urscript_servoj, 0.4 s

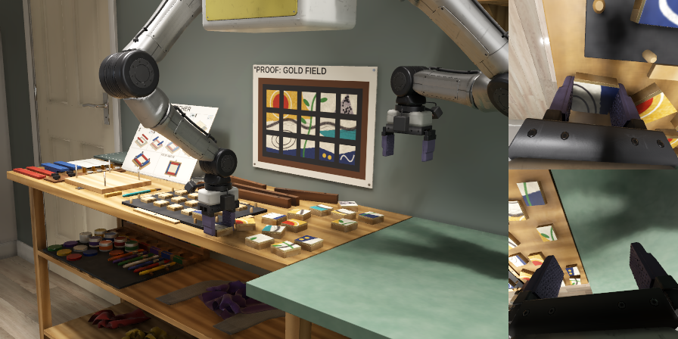R joints 22 44 -65 127 38 -93 70, 290 -171 218, 0 0 -100, 0 -100 0, 94. L joints -52 -2 -4 105 -6 -53 88, 4 195 15, 0 0 -100, 99 -11 0, 49. Torso joints 682. Base. Camera -960 -847 446, 71 68 -19, 69 -72 0
servoj([0.3835, 0.7607, -1.1359, 2.2091, 0.6574, -1.6303, 1.2246]) # right
rq_move(0) # right
servoj([-0.9152, -0.0435, -0.0703, 1.8390, -0.0992, -0.9287, 1.5332]) # left
rq_move(121) # left
set_torso([0.682])
set_base([0.000, 0.000, 0.0000])

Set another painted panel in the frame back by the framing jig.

servoj([0.3830, 0.7600, -1.1365, 2.2082, 0.6566, -1.6294, 1.2245]) # right
servoj([-0.9806, 0.0422, -0.1062, 2.0080, -0.0721, -1.0305, 1.4609]) # left
rq_move(148) # left
set_base([0.000, 0.000, -0.0001])
